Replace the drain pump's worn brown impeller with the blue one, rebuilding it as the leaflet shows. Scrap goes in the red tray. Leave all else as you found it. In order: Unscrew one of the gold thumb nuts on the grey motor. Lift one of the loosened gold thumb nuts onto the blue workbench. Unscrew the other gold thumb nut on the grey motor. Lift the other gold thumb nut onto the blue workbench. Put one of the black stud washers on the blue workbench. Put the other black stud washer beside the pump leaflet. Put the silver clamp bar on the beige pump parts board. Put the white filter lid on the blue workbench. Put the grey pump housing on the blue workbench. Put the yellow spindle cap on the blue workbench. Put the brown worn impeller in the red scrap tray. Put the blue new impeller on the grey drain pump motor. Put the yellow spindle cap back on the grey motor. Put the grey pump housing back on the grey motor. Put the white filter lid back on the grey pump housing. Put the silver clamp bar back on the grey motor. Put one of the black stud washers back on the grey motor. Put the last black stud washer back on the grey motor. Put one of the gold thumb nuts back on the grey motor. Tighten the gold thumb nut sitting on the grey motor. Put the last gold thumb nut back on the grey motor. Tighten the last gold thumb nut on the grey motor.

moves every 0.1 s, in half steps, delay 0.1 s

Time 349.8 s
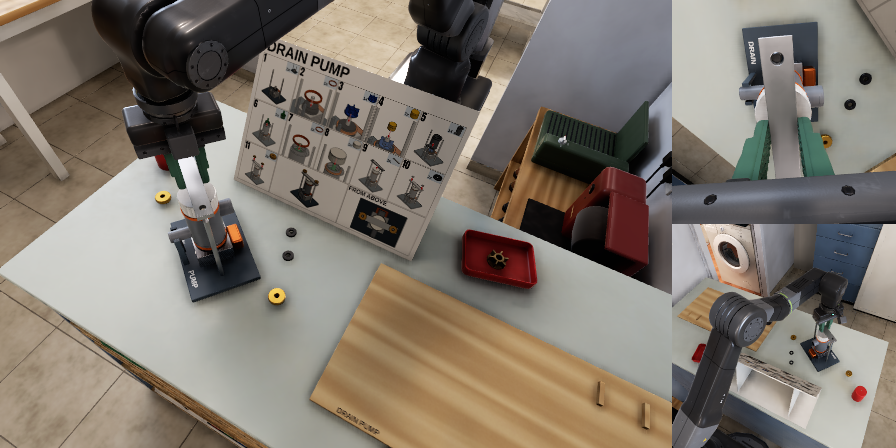C553 R456611352500600500590500544023e524525410

R502506501
R503508502
R503508502
R502508501
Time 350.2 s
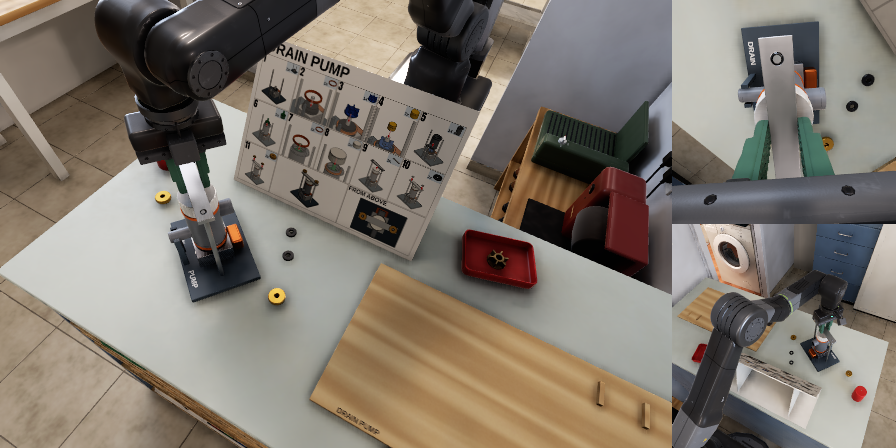C553 R456613352500600500590500544023e524525409

R502508501
R502508501
R503506502
R503506502
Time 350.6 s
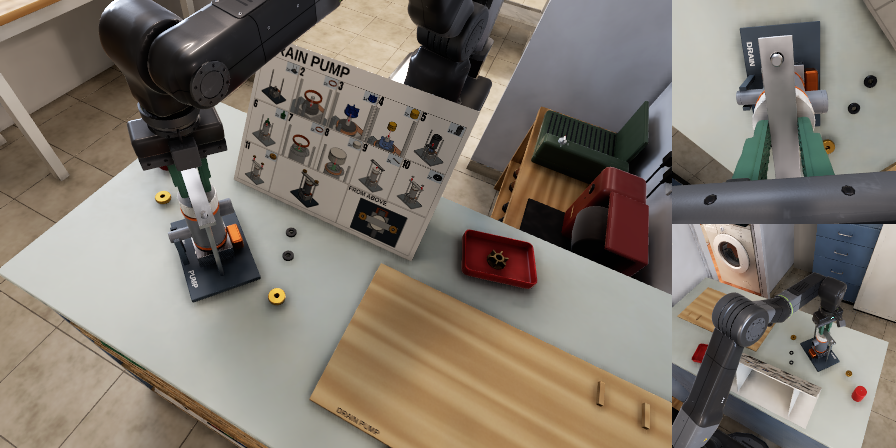C553 R456615352500600500590500544023e523526409

R502504501
R503502499500498500500
hold
hold
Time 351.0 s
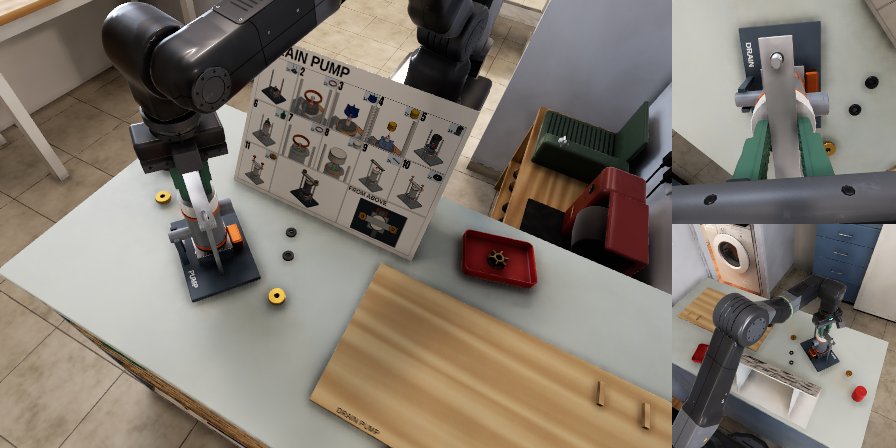C553 R456616352500600500590500544023e523526408

R502498501500500500500
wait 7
R502496501500500500517
R502498501
hold
hold
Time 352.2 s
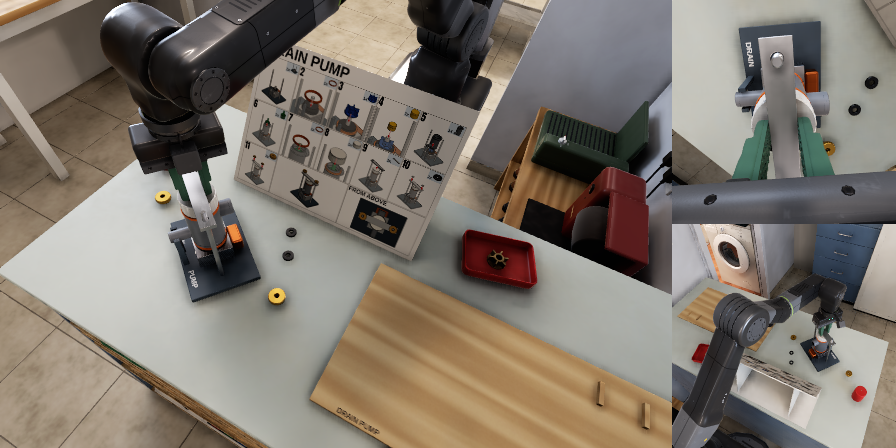C553 R456616352500600500590500544038e523527408

hold
R503488502
R503470502
R517458507
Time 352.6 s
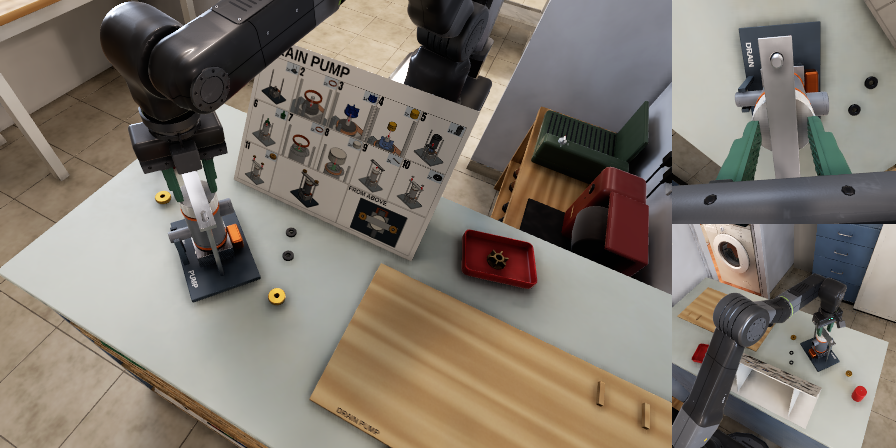C553 R456615352500600500590500544040e524526409

R537454513
R559476524
R574514529500500500494
R579546530
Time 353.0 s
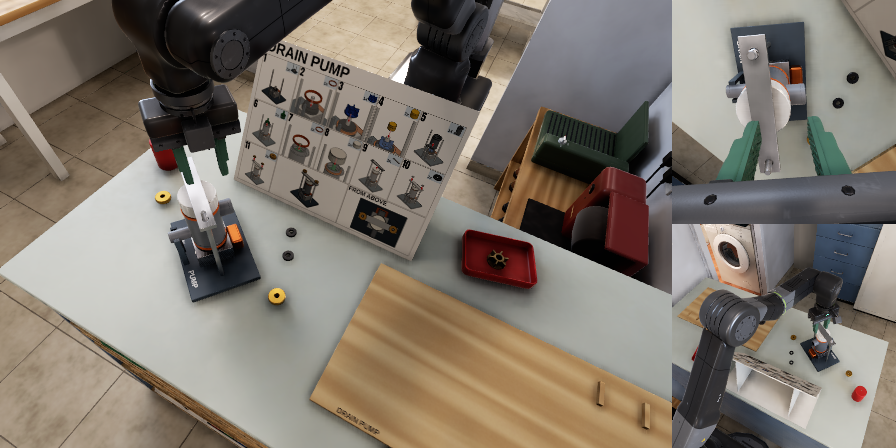C553 R465609356500600500590500544040e531517414

R573562528
R567570527
R561576525
R555580523500502500500
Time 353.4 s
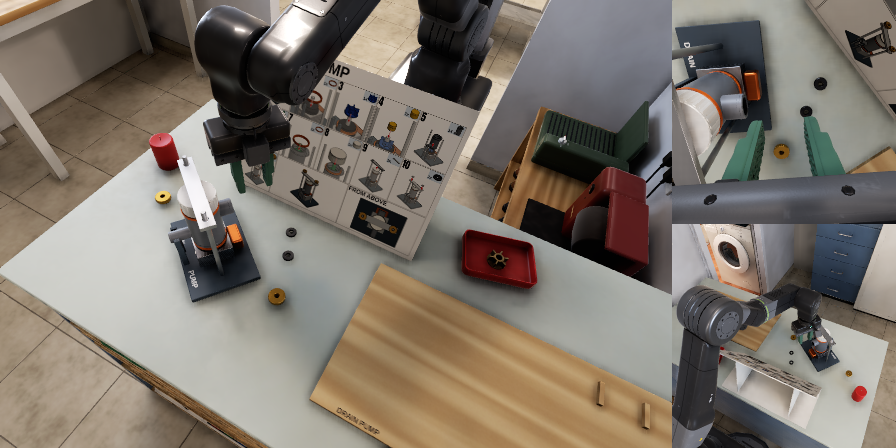C553 R481623361500600500590500544034e537514415

R548584518
R537588516
R528590512
R519576508
